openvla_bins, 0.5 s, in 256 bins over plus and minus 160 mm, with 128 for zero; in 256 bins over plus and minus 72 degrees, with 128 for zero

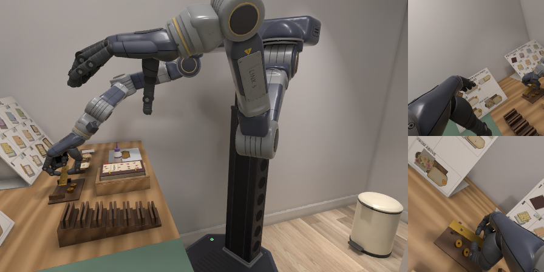R -443 126 727, -5 97 23, -88 6 -47, 7, tips 18 31 107, 18 61 108, 7 44 64, -10 41 57, -22 41 52. L -152 -73 398, -48 79 38, 87 40 27, 96, tips 15 12 123, 21 -106 124, 4 -106 125, -13 -107 122, -28 -104 102. Base. Camera 371, 2 -97 -25

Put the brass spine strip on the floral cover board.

164 97 120 129 94 120 0 128 128 128 128 128 128 128 129 128 128 128 128 128 129 127 128 128 128 128 128 128 255 128 128 128 128 128 128 128 128 128 128 128 128 128 128 128 128 128 128
